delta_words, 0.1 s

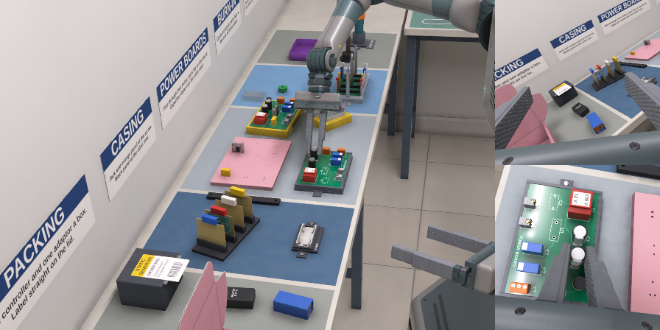R 116 1056 1763, -14 83 -53, -97 0 26, 20. L 253 834 1042, -77 7 64, 63 28 73, 128. Base. Camera 1871, -4 53 85, 100 7 0

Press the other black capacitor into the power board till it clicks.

R down 1 away 1 tipaway 0 close 20 L right 0 tipaway 0 B500500500
